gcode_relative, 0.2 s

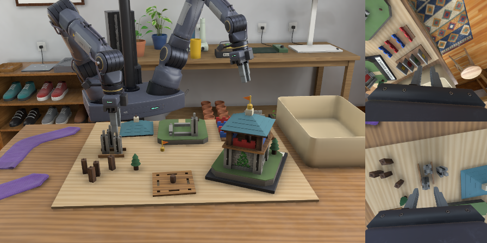R 548 -189 119, -1 0 -100, -92 40 1, 39. L 447 375 191, 22 13 -97, -51 86 0, 20. Base. Camera 1653 -374 588, -86 33 -38, 37 93 -2

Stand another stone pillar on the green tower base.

T1 G91 G1 X-0.1 Y0.9 Z-10.4 A0.1 B-0.5 C0.3 S39.2
